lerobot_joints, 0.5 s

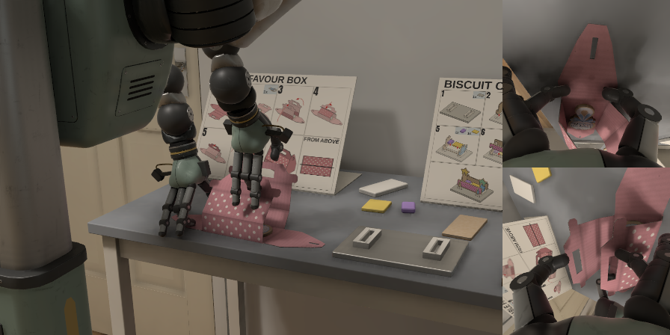R joints 107 16 -128 125 -66 -33 22, 500 -114 885, 52 -7 -85, -85 11 -52, 67, tips 0 -34 131, 23 101 130, 0 50 139, -23 101 131. L joints 90 19 -125 99 -44 -1 -19, 468 37 763, -2 -22 -98, 100 -10 0, 44, tips 0 32 129, 23 -103 128, 0 -30 130, -23 -103 129. Torso joints 728. Base. Camera -686 -665 1261, 86 43 -27, 44 -90 -4
{"right_j1.pos": 107.3, "right_j2.pos": 16.4, "right_j3.pos": -127.6, "right_j4.pos": 124.5, "right_j5.pos": -65.5, "right_j6.pos": -33.1, "right_j7.pos": 22.5, "right_grip.pos": 53, "right_thumb_x.pos": 0.0, "right_thumb_y.pos": -34.2, "right_thumb_z.pos": 131.5, "right_index_x.pos": 23.0, "right_index_y.pos": 101.1, "right_index_z.pos": 130.3, "right_middle_x.pos": 0.0, "right_middle_y.pos": 50.3, "right_middle_z.pos": 139.0, "right_ring_x.pos": -23.0, "right_ring_y.pos": 100.7, "right_ring_z.pos": 130.6, "left_j1.pos": 90.3, "left_j2.pos": 19.5, "left_j3.pos": -124.6, "left_j4.pos": 98.8, "left_j5.pos": -43.9, "left_j6.pos": -1.1, "left_j7.pos": -18.5, "left_grip.pos": 35, "left_thumb_x.pos": 0.0, "left_thumb_y.pos": 31.9, "left_thumb_z.pos": 129.2, "left_index_x.pos": 23.0, "left_index_y.pos": -102.7, "left_index_z.pos": 128.4, "left_middle_x.pos": 0.0, "left_middle_y.pos": -29.9, "left_middle_z.pos": 130.4, "left_ring_x.pos": -23.0, "left_ring_y.pos": -102.6, "left_ring_z.pos": 129.0, "t1.pos": 728.5, "forward.pos": 0.0, "left.pos": 0.0, "turn_left.pos": 0.0}

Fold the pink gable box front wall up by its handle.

{"right_j1.pos": 107.7, "right_j2.pos": 21.9, "right_j3.pos": -124.6, "right_j4.pos": 115.2, "right_j5.pos": -60.8, "right_j6.pos": -15.9, "right_j7.pos": 6.9, "right_grip.pos": 77, "right_thumb_x.pos": 0.0, "right_thumb_y.pos": -49.9, "right_thumb_z.pos": 145.1, "right_index_x.pos": 23.0, "right_index_y.pos": 102.6, "right_index_z.pos": 129.7, "right_middle_x.pos": 0.0, "right_middle_y.pos": 64.3, "right_middle_z.pos": 147.8, "right_ring_x.pos": -23.0, "right_ring_y.pos": 102.0, "right_ring_z.pos": 129.4, "left_j1.pos": 89.6, "left_j2.pos": 19.3, "left_j3.pos": -124.9, "left_j4.pos": 98.4, "left_j5.pos": -43.5, "left_j6.pos": -1.5, "left_j7.pos": -18.8, "left_grip.pos": 41, "left_thumb_x.pos": 0.0, "left_thumb_y.pos": 33.9, "left_thumb_z.pos": 131.2, "left_index_x.pos": 23.0, "left_index_y.pos": -102.4, "left_index_z.pos": 128.6, "left_middle_x.pos": 0.0, "left_middle_y.pos": -35.0, "left_middle_z.pos": 134.3, "left_ring_x.pos": -23.0, "left_ring_y.pos": -102.2, "left_ring_z.pos": 129.2, "t1.pos": 727.9, "forward.pos": 0.1, "left.pos": 0.1, "turn_left.pos": 0.0}
